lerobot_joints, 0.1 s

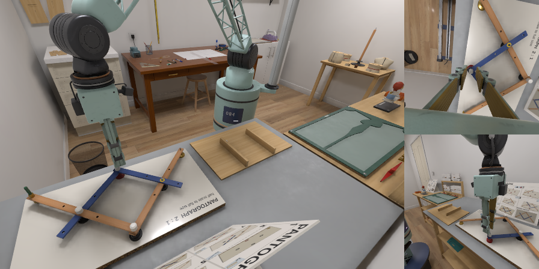R joints 20 44 85 0 51 -156, 854 -297 105, 0 0 -100, 69 73 0, 30. Torso joints 37. Base. Camera 1213 64 512, -79 -19 -58, -26 97 3
{"j1.pos": 19.8, "j2.pos": 43.7, "j3.pos": 85.1, "j4.pos": -0.1, "j5.pos": 51.1, "j6.pos": -156.1, "grip.pos": 17, "t1.pos": 36.6, "forward.pos": 0.0, "left.pos": 0.0, "turn_left.pos": 0.0}

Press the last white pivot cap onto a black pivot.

{"j1.pos": 18.6, "j2.pos": 40.6, "j3.pos": 90.3, "j4.pos": -0.2, "j5.pos": 49.3, "j6.pos": -155.0, "grip.pos": 17, "t1.pos": 36.6, "forward.pos": -0.2, "left.pos": 0.0, "turn_left.pos": 0.0}
